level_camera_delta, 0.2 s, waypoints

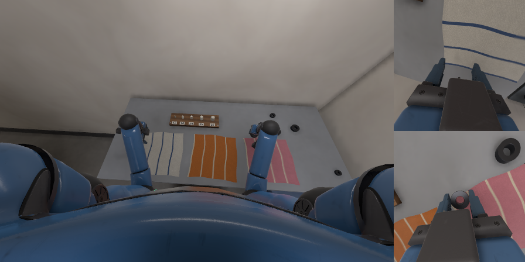R 358 707 391, 14 91 40, 94 0 -33, 44. L -306 694 360, -5 98 20, -6 20 -98, 66. Base. Camera 1586, 0 87 50, 100 0 0

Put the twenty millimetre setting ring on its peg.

R438499524500486500490 L500500500 B500500500
